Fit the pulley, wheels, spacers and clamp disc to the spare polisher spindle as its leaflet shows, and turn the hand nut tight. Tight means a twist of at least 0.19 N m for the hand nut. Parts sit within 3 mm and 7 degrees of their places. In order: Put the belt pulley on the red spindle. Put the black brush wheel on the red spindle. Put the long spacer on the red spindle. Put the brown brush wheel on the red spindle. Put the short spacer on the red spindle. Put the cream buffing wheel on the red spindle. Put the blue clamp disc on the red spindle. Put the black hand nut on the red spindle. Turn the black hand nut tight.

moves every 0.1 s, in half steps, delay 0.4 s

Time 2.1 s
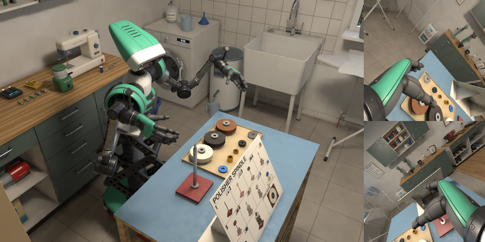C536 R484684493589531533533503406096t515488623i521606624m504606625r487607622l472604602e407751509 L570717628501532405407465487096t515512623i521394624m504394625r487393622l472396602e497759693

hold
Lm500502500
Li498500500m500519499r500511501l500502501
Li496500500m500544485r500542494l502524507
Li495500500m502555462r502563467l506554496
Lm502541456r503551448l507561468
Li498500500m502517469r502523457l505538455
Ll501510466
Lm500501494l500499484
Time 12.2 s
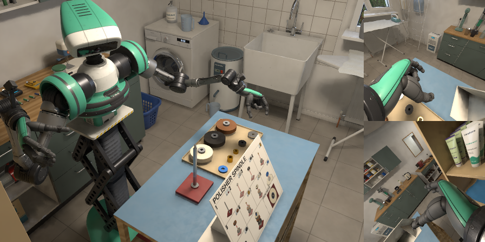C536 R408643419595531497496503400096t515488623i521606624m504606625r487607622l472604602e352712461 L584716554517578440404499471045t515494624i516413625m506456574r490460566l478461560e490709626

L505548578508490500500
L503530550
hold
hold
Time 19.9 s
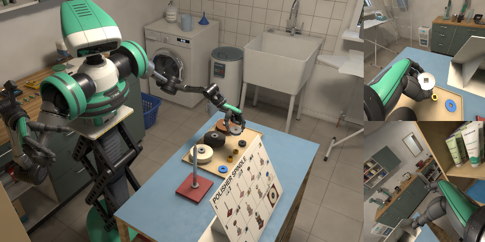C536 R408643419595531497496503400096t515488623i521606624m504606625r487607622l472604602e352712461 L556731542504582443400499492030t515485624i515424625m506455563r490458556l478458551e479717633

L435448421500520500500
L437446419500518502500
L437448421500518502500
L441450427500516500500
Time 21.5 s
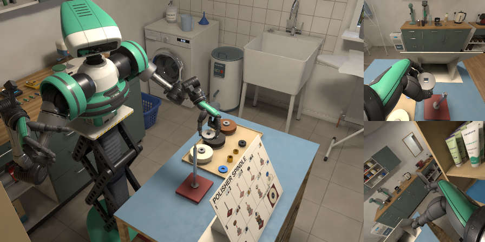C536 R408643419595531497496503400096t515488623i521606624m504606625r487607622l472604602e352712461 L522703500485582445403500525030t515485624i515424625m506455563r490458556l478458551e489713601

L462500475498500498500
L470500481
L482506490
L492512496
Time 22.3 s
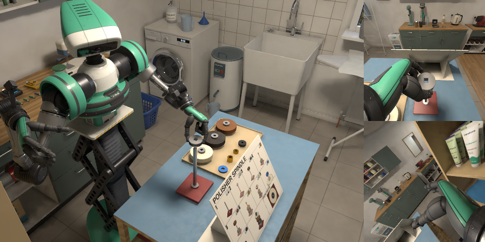C536 R408644419595531497496503400096t515488623i521606624m504606625r487607622l472604602e352712461 L508704491486581443403502525030t515485624i515424625m506455563r490458556l478458551e486715595

L500502500
L502506500500500498500
L502508502
L502510502
L500510502
L500510500
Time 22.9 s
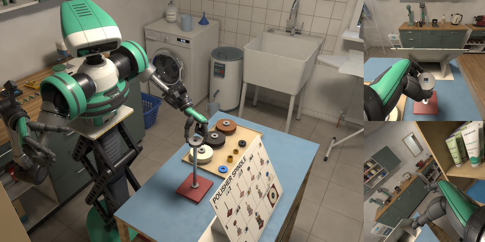C536 R408644419595531497496503400096t515488623i521606624m504606625r487607622l472604602e352712461 L508705491486581443403502525030t515485624i515424625m506455563r490458556l478458551e486716595

L500510500
L500510500
L500512500
L500510500
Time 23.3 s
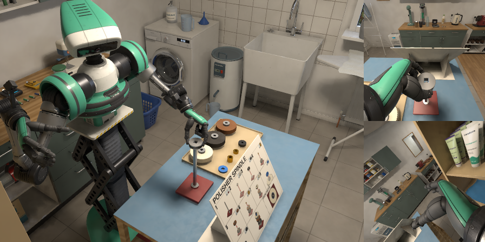C536 R408644419595531497496503400096t515488623i521606624m504606625r487607622l472604602e352712461 L508707491487581443403502525030t516485624i515424625m506455563r490458556l478458551e485717596

L500510500
L500510500
L500512500
L502514500500500500500
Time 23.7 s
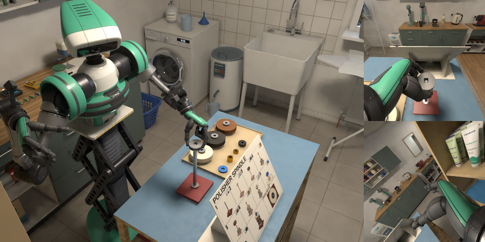C536 R408644419595531497496503400096t515488623i521606624m504606625r487607622l472604602e352712461 L508710491487581443403502525030t516485624i515424625m506455563r490458556l478458551e484718597

L502514500
Lt499481497
Lt499481497i501516497
hold
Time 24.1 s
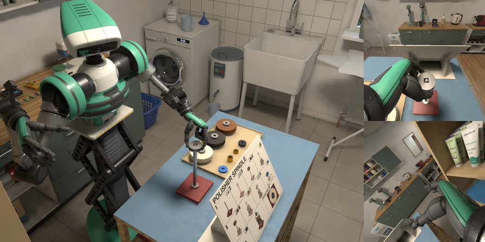C536 R408643419595531497496503400096t515488623i521606624m504606625r487607622l472604602e352712461 L508711491487581443403503526030t517485624i515425625m506455563r490458556l478458551e484718598

hold
L502524500
L502550500
L504574500
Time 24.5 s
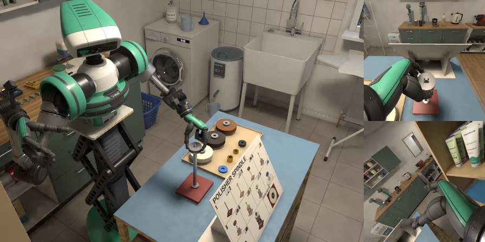C536 R408644419595531497496503400096t515488623i521606624m504606625r487607622l472604602e352712461 L508713491487581443403502526031t516485624i515425625m506455563r490458556l478458551e483719598

L504582500e479520530
L504590502e479520530
L504590500e478520526
L504590500e476520522
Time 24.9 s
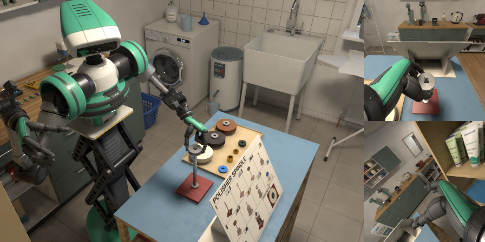C536 R408644419595531497496503400096t515488623i521606624m504606625r487607622l472604602e352712461 L508719491487581443403502526031t515485624i515425625m506455563r490458556l478458551e481721601

L506588500e478516518
L506590500e478516514
L506588500e478514510
L504580500e480512506
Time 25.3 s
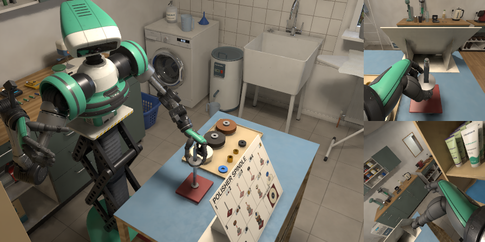C536 R408644419595531497496503400096t515488623i521606624m504606625r487607622l472604602e352712461 L508736491487581443403502526031t515486624i515425625m506455563r490458556l478458551e477725606

L506566500
L506550500
L506538500
L504528500
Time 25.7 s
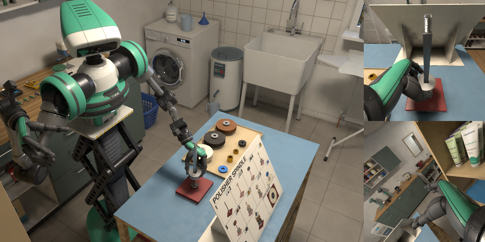C536 R408643419595531497496503400096t515488623i521606624m504606625r487607622l472604602e352712461 L508754491486581443403502526031t515486624i515426625m506455563r490458556l478458551e472728608

L504522500
hold
hold
hold
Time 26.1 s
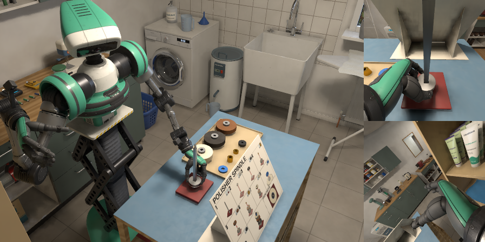C536 R408643419595531497496503400096t515488623i521606624m504606625r487607622l472604602e352712461 L508763491486581443404502526031t515487624i515426625m506455563r490458556l478458551e470729608

hold
L502500500500500500500
hold
hold
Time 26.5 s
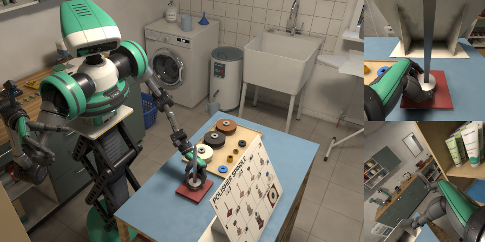C536 R408643419595531497496503400096t515488623i521606624m504606625r487607622l472604602e352712461 L508764491487581443403502526031t516487624i515426625m506455563r490458556l478458551e470730608

hold
L500500500500500500500
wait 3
Lt499480497
hold
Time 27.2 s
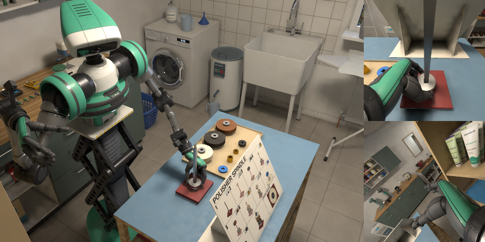C536 R408643419595531497496503400096t515488623i521606624m504606625r487607622l472604602e352712461 L508764491486581443404502526031t515486624i515426625m506455563r490458556l478458551e470730609

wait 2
Lt499484498i502512498
Lt500494500i501504500
Lt500501500i500499500
Lt500501500
Lt500502500i500499500
Lt500502500i500498500
Lt500504500i500494500m500500501r500500501l500500501
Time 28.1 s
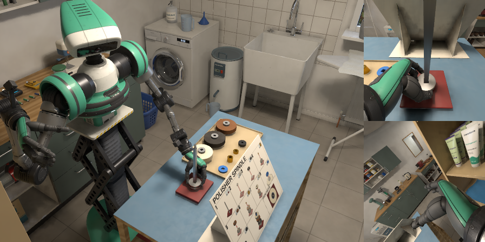C536 R408643419595531497496503400096t515488623i521606624m504606625r487607622l472604602e352712461 L508764491486581443404502526032t515487624i515425625m506455563r490458556l478458551e470730609

Lt500508500i500488500m500501505r500500503
Lt500506500i500491500m500502507r500501503l501502505
Lt500502500m500501507r500502507l500501503
L500498502t500499500m500500506
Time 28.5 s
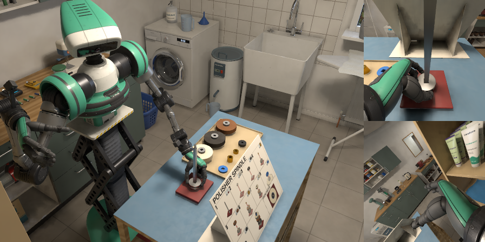C536 R408644419595531497496503400096t515488623i521606624m504606625r487607622l472604602e352712461 L508764491486581443404502526037t515490624i515421625m506455563r490458556l478458551e470730609

L506496516500498500500r500500504l501502503
L513492534r500500502l501501504
L521484560500498498500m500500501r500500502l501501503
L525474578500498498500
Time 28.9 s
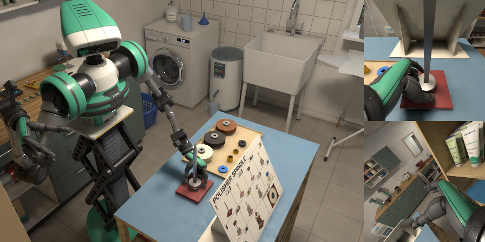C536 R408644419595531497496503400096t515488623i521606624m504606625r487607622l472604602e352712461 L508764491486581443404502526046t515495624i515413625m506457572r490460563l478460555e470730609

L524468592498492500500l500500501
L526466596494486502500e498476588
L528466601492482502500
L530466601492482502500
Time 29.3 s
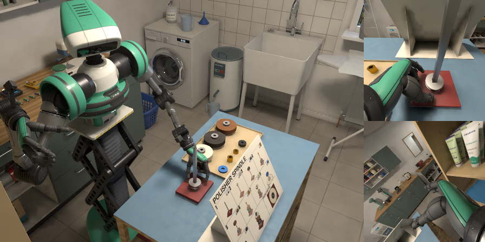C536 R408644419595531497496503400096t515488623i521606624m504606625r487607622l472604602e352712461 L511762500488581443403503525045t515495624i515413625m506457574r490460566l479461559e470729614

L530468601492482502500
L530472601492482502500
L532480603494480500500e483450582
L532488603494480500500
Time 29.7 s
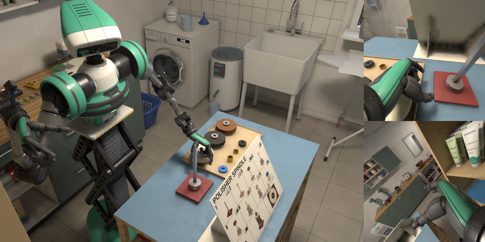C536 R408644419595531497496503400096t515488623i521606624m504606625r487607622l472604602e353712461 L517755521494578438401503514045t515495624i515413625m506457574r490460566l478461559e469723636

L532500603492480500500
L530510603492482502500
L532516603492482502500
L532518601494482502500
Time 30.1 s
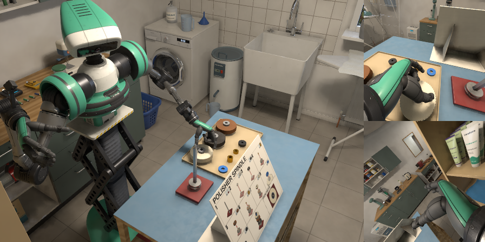C536 R408643419595531497496503400096t515488623i521606624m504606625r487607622l472604602e353712461 L524750542502575434400503500045t515495624i515413625m506457574r490460566l478461559e465713652

L528520593494482500500e459476533
L525518580494484500500
L521514564496488500500
L517510550496490500500
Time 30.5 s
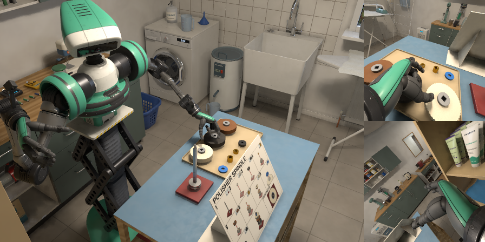C536 R408643419595531497496503400096t515488623i521606624m504606625r487607622l472604602e353712461 L531753562509572431401501488045t515495624i515413625m506457574r490460566l478461559e458705664

L510506528498494500500
hold
hold
hold
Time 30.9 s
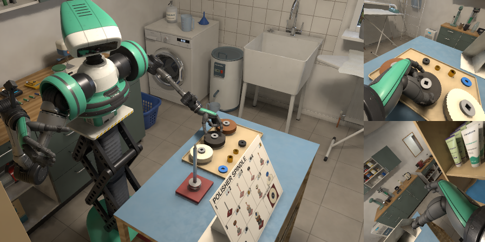C536 R408643419595531497496503400096t515488623i521606624m504606625r487607622l472604602e352712461 L535755576516569430402501479045t515495624i515413625m506457574r490460566l478461559e451702668

L500502498t500495500i500506500
L500504494
L502506492i500506500
L502506490t500496500i500504500
L502506490t500496500
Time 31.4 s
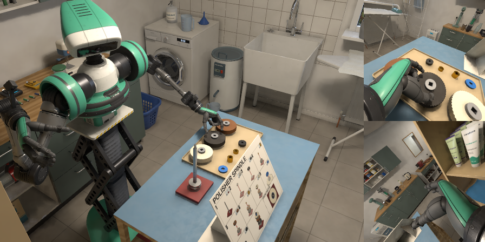C536 R408643419595531497496503400096t515488623i521606624m504606625r487607622l472604602e352712461 L536756577516569430403500478044t515494624i515414625m506457574r490460566l478461559e450703668

L500506490500498502500t500496500
L500506492t500499500i500503500
L502506492t501494500i501508500m500500499r500500499l501500499
L502508492t500499500i500501500m500500501r501500500l501500500
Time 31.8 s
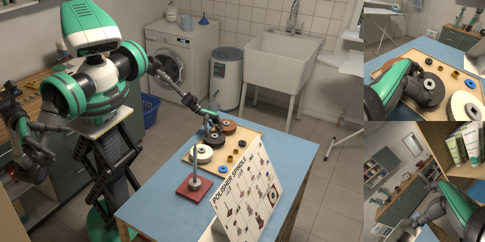C536 R408643419595531497496503400096t515488623i521606624m504606625r487607622l472604602e352712461 L536757575516569430403500478035t515488624i515420625m506457574r490460566l478461559e451705666

L502510494i500497500m500500501r501500500
L500512496r500500501
L500512498
L500512498
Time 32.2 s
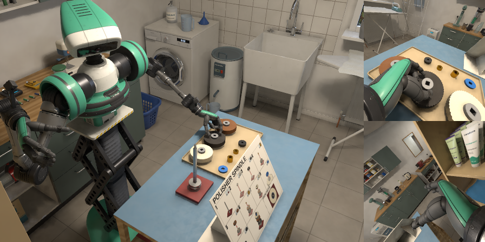C536 R408643419595531497496503400096t515488623i521606624m504606625r487607622l472604602e352712461 L537759574516569430403499477028t515484624i515426625m506457573r490460566l479461559e452706665

L500512500
L500498500
L500498500t498500500
hold
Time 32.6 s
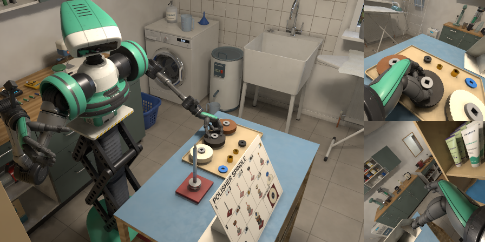C536 R408643419595531497496503400096t515488623i521606624m504606625r487607622l472604602e352712461 L537761573516569430403499477032t516485624i515421625m506457575r490460566l479461559e451708664

hold
hold
hold
Lt500495500i500504500
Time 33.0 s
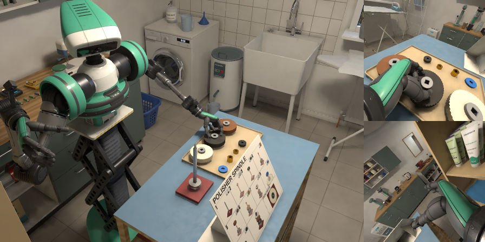C536 R408644419595531497496503400096t515488623i521606624m504606625r487607622l472604602e352712461 L537761573516569430403499477032t515486624i515421625m506457575r490460566l479461559e451708664

Li500505500
Li500505500
Lt499496500i500504500
Lt499501500i500504500
Li500504500
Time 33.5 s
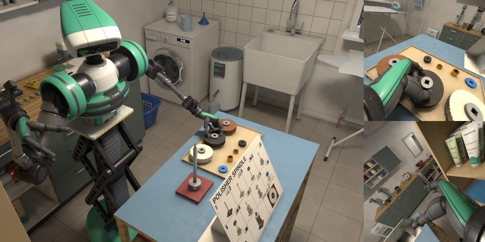C536 R408643419595531497496503400096t515488623i521606624m504606625r487607622l472604602e352712461 L537761573516569430403499477029t516483624i515423625m506457575r490460566l479461559e451708664

Li499504500
Li499504500
Li500504500
Li500505500
Lt500497500i501502500
Lt500492499i501506499m500500498r500500498l500500499
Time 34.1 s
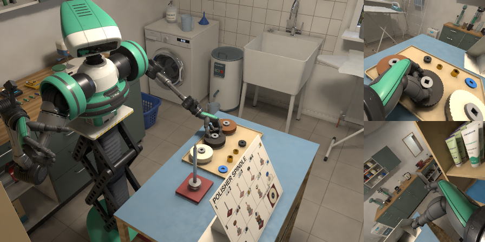C536 R408643419595531497496503400096t515488623i521606624m504606625r487607622l472604602e352712461 L537761573516569430403500477024t515483625i515431625m506457574r490460566l479461559e451708664

Lt500490499i501507498m500500497r500500497l500500497
Lt500490499i501509498m500500497
L500494500m500500497r500500497l501500497
L500478498m500500497r500500497
L500454496m500500497r500500497l501499498
L496430488m500500497r500500497l500500498
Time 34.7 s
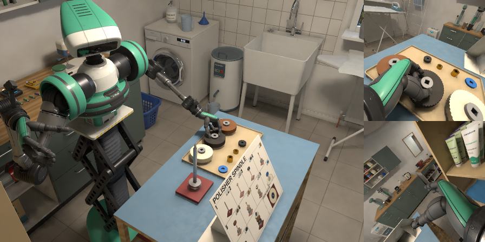C536 R408643419595531497496503400096t515488623i521606624m504606625r487607622l472604602e352712461 L537761573516569430403499477021t516481625i516432625m506457572r490460564l479461557e451708664

L492416474502504500500i500510498m500500497l500500498e532462513
L489414446502506500500t502489498i501511497m500500497r500499497l500499498e548470501
L485418424500508500500t502487498i502513497m500500497e558484485
L484422414500508500500t502485497i502514496l500499499e563498471
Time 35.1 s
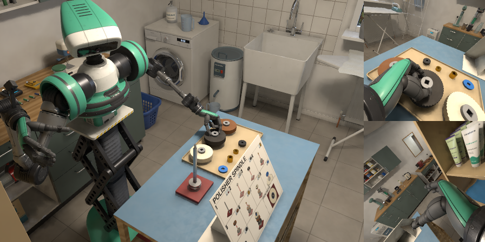C536 R408643419595531497496503400096t515488623i521606624m504606625r487607622l472604602e352712461 L537753572517569430403499477021t515480625i516432626m506457568r490460560l479460554e453705666

L484426414500510500500t501483496i502516495m500499498r499499498l500499499e563506463
L484426414500510500500t501482496i502517495e559518451
L484424412500510500500t502482496m500499499l500499499e557528439
L484424412500508500500m500499499r500499499e555534427
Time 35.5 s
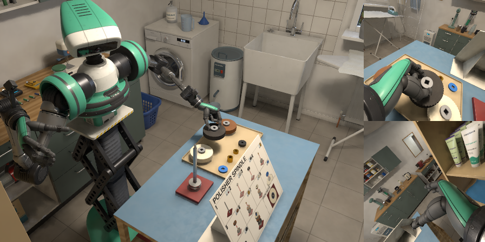C536 R408643419595531497496503400096t515488623i521606624m504606625r487607622l472604602e352712461 L534737559513570430402500481021t515480625i515433625m506457564r490459558l479460552e463701663

L484424412500508500500
L484424412498510500500
L484424412498510500500
L486424412498510500500
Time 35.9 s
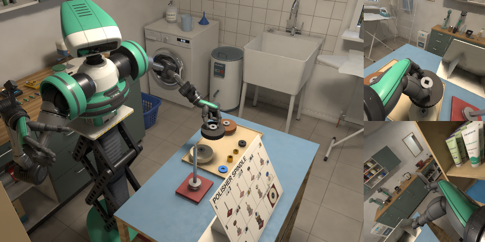C536 R408643419595531497496503400096t515488623i521606624m504606625r487607622l472604602e352712461 L530722541509570429401500487021t515480624i515433625m506455563r490458556l478458551e475706652

L485426416500508500500
L485432422500508500500
L487442432500506500500
L489454446500506500500
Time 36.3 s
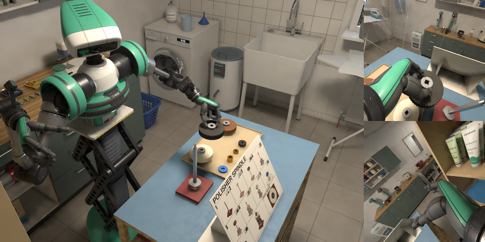C536 R408644419595531497496503400096t515488623i521606624m504606625r487607622l472604602e352712461 L527707523504570428400500493021t515480624i515433625m506455562r490458556l478458551e485712632

L493466464
L496482484498502500500
hold
hold
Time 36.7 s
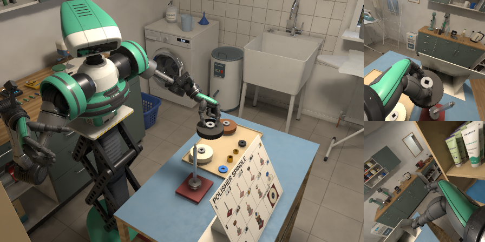C536 R408644419595531497496503400096t515488623i521606624m504606625r487607622l472604602e352712461 L524696509501570429400500498021t515480624i515433625m506455562r490458556l478458551e491710614

hold
L476498476e502498480
L453498453498500498500e501502458
L441498439496500498500e497504444
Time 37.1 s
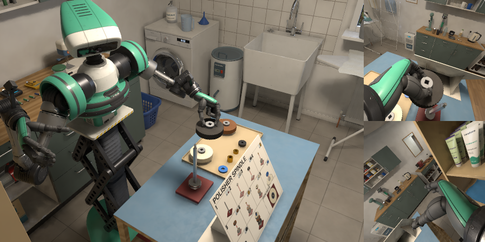C536 R408644419595531497496503400096t515488623i521606624m504606625r487607622l472604602e352712461 L524694507500570428400499499021t515480624i515433625m506455562r490458556l478458551e492709611

L445498443
L455496453496500500500
L465500467
L480508482
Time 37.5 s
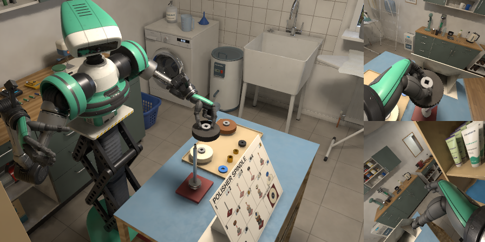C536 R408644419595531497496503400096t515488623i521606624m504606625r487607622l472604602e352712461 L517694500501569427400500499021t515480624i515433625m506455562r490458556l478458551e492710605

L488512492
L496510498
L498504500t501482496
hold
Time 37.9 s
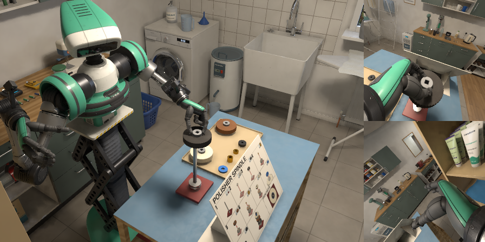C536 R408644419595531497496503400096t515488623i521606624m504606625r487607622l472604602e352712461 L509694492501567426400500499021t515480624i515433625m506455562r490458556l478458551e490711597

hold
hold
L500500500
L502504500
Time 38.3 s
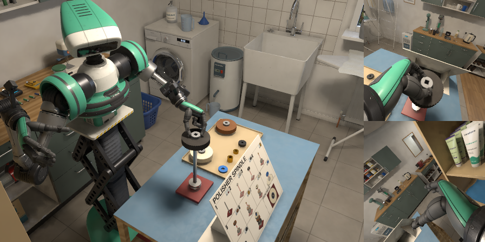C536 R408644419595531497496503400096t515488623i521606624m504606625r487607622l472604602e352712461 L509695492501567426400500499021t515480624i515433625m506455562r490458556l478458551e490712597

L500510500
L500512502
L500510502
L500508500
L500510500
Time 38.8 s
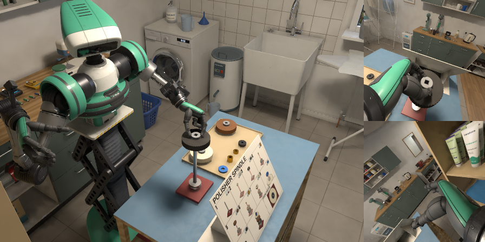C536 R408644419595531497496503400096t515488623i521606624m504606625r487607622l472604602e352712461 L509696492501567426400500499021t515480624i515433625m506455562r490458556l478458551e490712598

L500510500
L500510500
L500510500
L502510500
